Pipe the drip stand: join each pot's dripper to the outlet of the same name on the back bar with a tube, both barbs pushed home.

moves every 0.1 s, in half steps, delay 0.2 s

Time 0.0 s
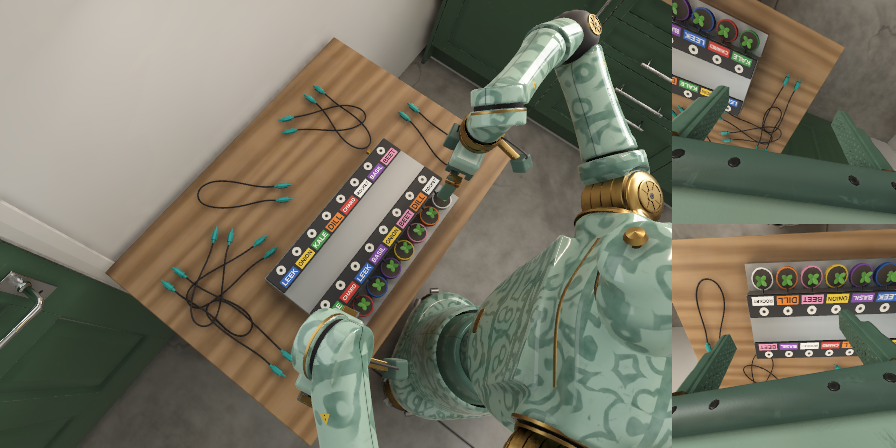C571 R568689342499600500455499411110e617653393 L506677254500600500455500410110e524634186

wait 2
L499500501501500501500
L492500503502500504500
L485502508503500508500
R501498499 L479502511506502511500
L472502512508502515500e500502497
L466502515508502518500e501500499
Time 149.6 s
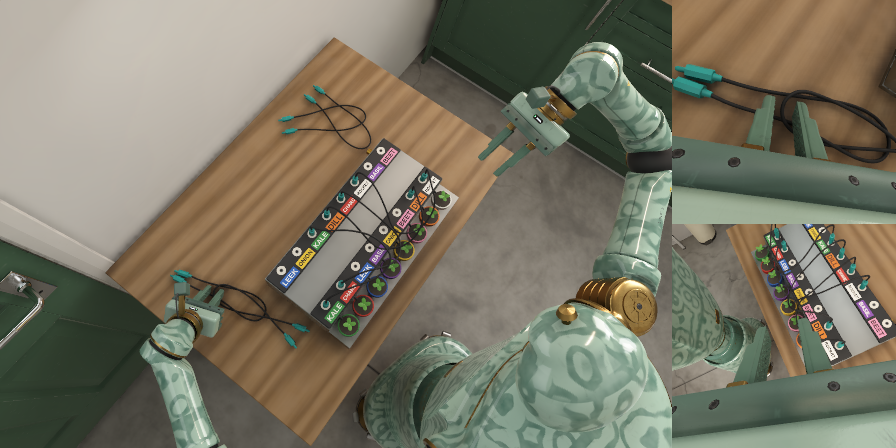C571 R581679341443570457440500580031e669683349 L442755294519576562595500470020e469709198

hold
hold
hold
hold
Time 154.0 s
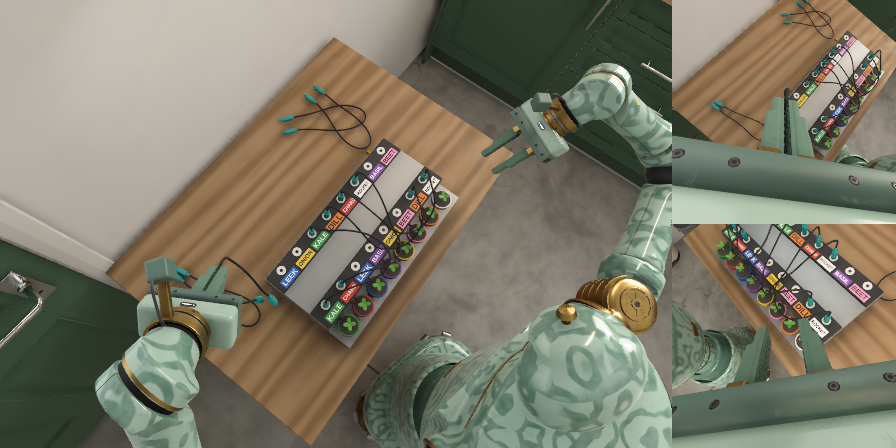C571 R586689348434571473462500593031e681688343 L468649283508574567599500488003e473663202

L572456529503496500500
L582472536503496500500
L590484544501496499500
L598494551501496499500
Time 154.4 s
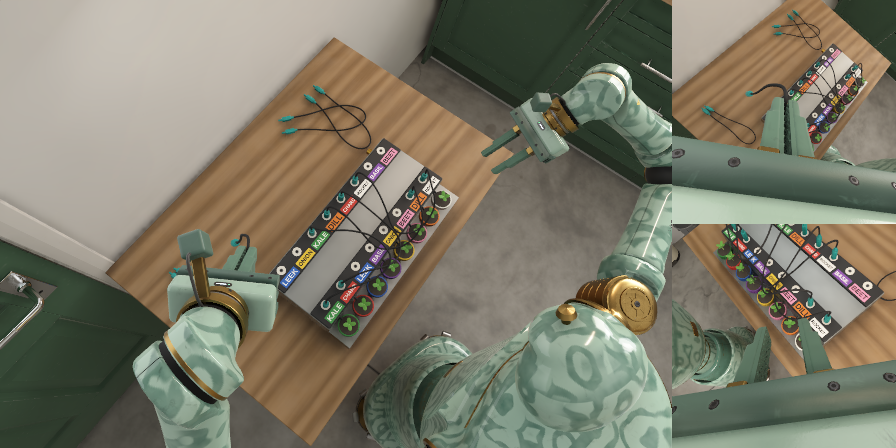C571 R586689348435571473462500593031e681688343 L482639288506573568600500491003e477656208

L602498552
L602500552500496500500
L602500552
L602500552503496500500
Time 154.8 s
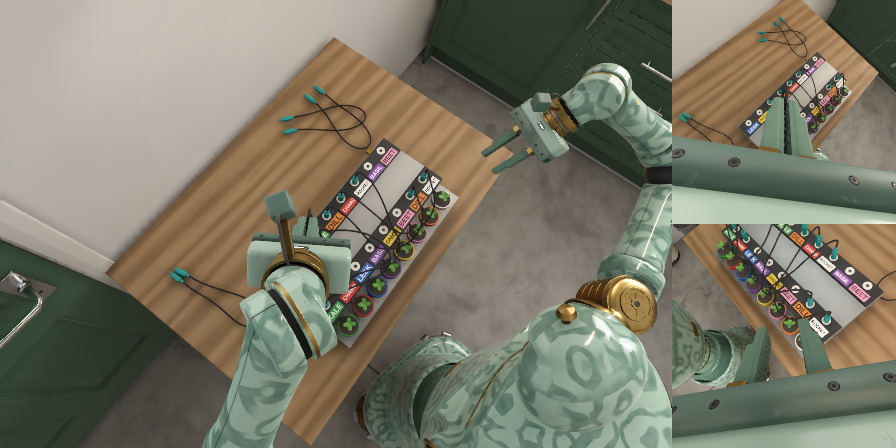C571 R586689348435571473462500593031e681688343 L502638299504573568600500494003e482652218

L602500552
L602500552501496499500
L602500552501496499500
L602500552
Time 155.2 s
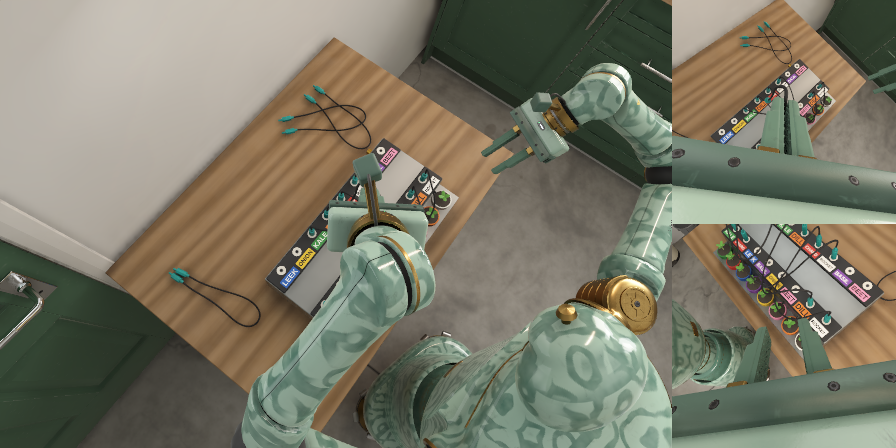C571 R586689348435571473462500593031e681688343 L524639310502573569600500497003e490647231

L601500551503496500500
L601500551
L601500551503496500500
L601500551501496499500
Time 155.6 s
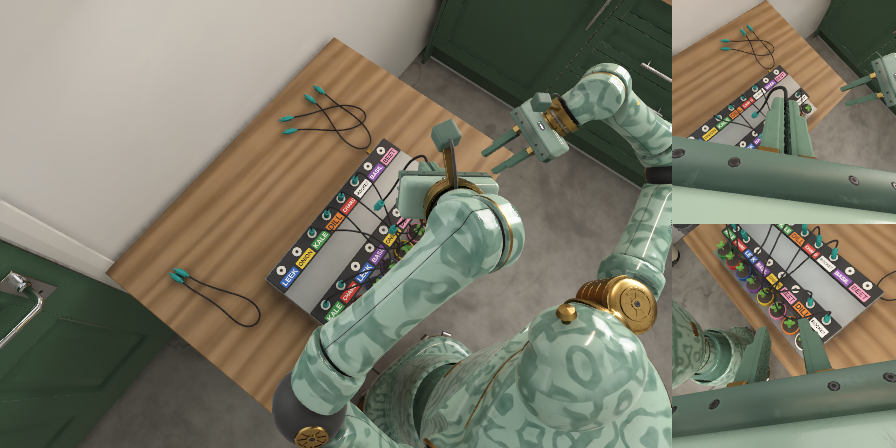C571 R586689348435571473462500593031e681688343 L545639321500572569600500500003e504642243

L592500548
L582500541501498501500
L567498533501498501500
L555498527
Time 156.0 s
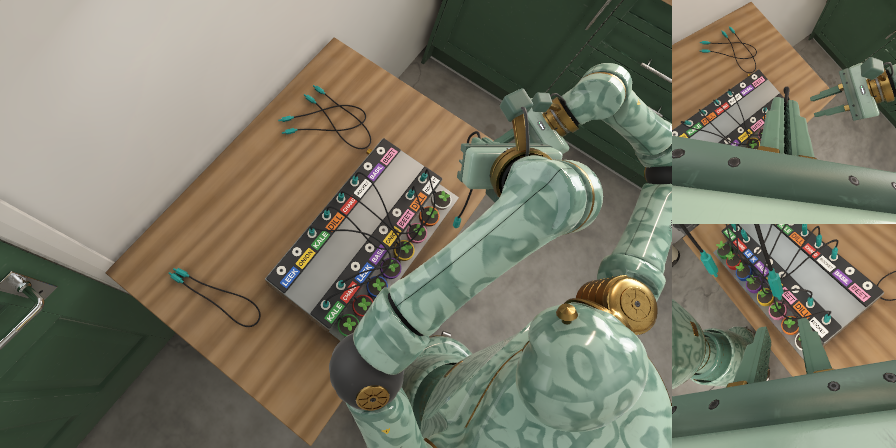C571 R586689348435571473462500593031e681688343 L564639331499572570600500502003e521639252

L539500520501498499500
L526500513
L514498505
hold
